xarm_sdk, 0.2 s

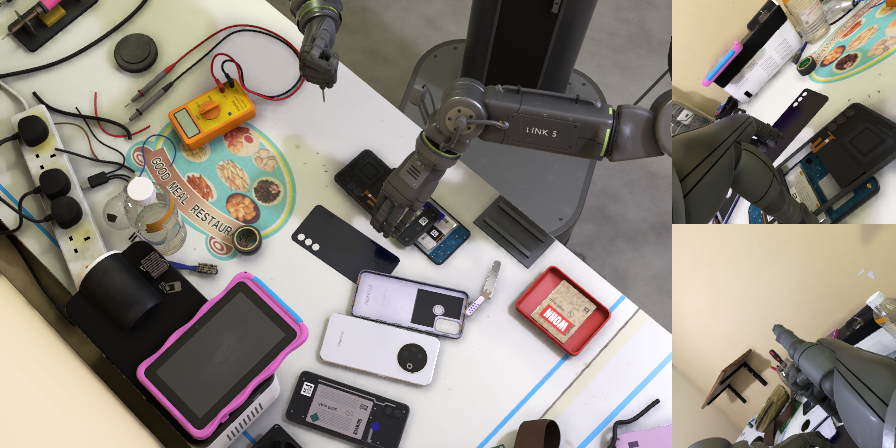R 387 -186 226, 42 90 11, 89 -43 15, 0, tips 59 78 67, 19 36 49, 5 34 43, -10 34 39, -23 30 41. L 462 -84 42, 2 -1 -100, -89 46 -2, 81, tips 12 11 103, 17 -89 104, 3 -90 105, -11 -90 102, -23 -87 86. Base. Camera 1045 67 1380, -36 -16 -92, -34 94 -3
right.set_servo_cartesian([386.6, -186.4, 226.5, 53.2, -79.4, -168.6])
right.set_gripper_position(0)
right.move_thumb(58.8, 77.6, 67.2)
right.move_index(19.2, 35.7, 49.2)
right.move_middle(4.9, 34.5, 43.3)
right.move_ring(-10.0, 33.5, 39.0)
right.move_little(-23.5, 30.3, 40.9)
left.set_servo_cartesian([462.3, -84.1, 42.1, -178.8, 0.0, -117.2])
left.set_gripper_position(850)
left.move_thumb(12.2, 11.0, 102.8)
left.move_index(17.4, -89.2, 104.2)
left.move_middle(3.3, -89.8, 105.4)
left.move_ring(-10.8, -90.1, 102.2)
left.move_little(-23.0, -86.9, 86.3)
base.move(0.0, 0.0, 0.0)

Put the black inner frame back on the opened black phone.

right.set_servo_cartesian([386.5, -186.3, 226.5, 53.5, -79.4, -168.9])
right.move_thumb(54.1, 80.6, 67.1)
right.move_index(18.7, 37.0, 47.0)
right.move_middle(4.7, 36.8, 44.1)
right.move_ring(-10.1, 34.9, 39.0)
right.move_little(-23.6, 30.9, 39.9)
left.set_servo_cartesian([459.3, -81.8, 25.5, -179.2, 0.9, -117.2])
left.move_thumb(12.3, 11.1, 102.7)
left.move_index(17.3, -88.9, 104.1)
left.move_middle(3.2, -89.8, 105.1)
left.move_ring(-10.7, -89.4, 102.2)
left.move_little(-23.2, -87.7, 86.2)
base.move(0.0, -0.2, 0.0)
